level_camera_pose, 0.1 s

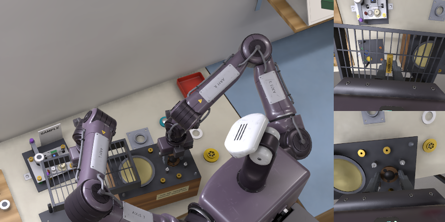R 128 1641 960, 0 100 0, 94 0 34, 46. L -141 1557 863, 0 100 0, 94 0 34, 14. Base. Camera 1802, 5 82 58, 100 -7 0
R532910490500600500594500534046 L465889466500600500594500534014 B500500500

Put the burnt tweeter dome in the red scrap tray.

R532904490500600500594500534044 L465889466500600500594500534000
